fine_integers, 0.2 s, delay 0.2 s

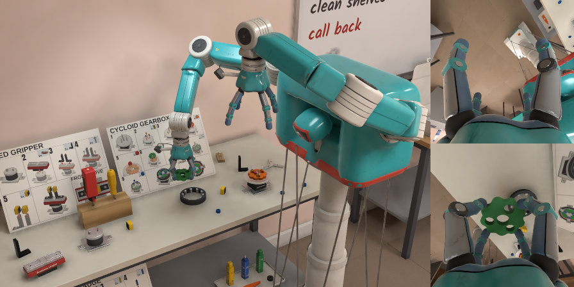R 366 -426 163, 0 0 -100, -94 -34 0, 72, tips 0 -42 123, 40 0 123, 0 43 123, -42 0 123. L 409 92 607, 0 0 -100, 0 -100 0, 126, tips 0 73 123, 73 0 123, 0 -73 123, -73 0 123. Base. Camera 1106 1106 1151, -45 -77 -45, -86 51 -1
36634,-42625,16256,25711,-18047,76,7154,0,-4198,12284,4006,0,12289,0,4295,12308,-4236,0,12305,40913,9244,60708,-31411,5,28,12610,0,7273,12312,7279,0,12308,0,-7277,12310,-7280,0,12308,0,0,0

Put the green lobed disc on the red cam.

36720,-42625,16221,25721,-18036,62,5654,0,-3498,12180,3004,0,12090,-200,2995,12111,-3036,0,12105,41000,9245,60685,-31412,6,29,12610,0,7273,12311,7279,0,12308,0,-7278,12309,-7280,0,12308,-1358,-21,32
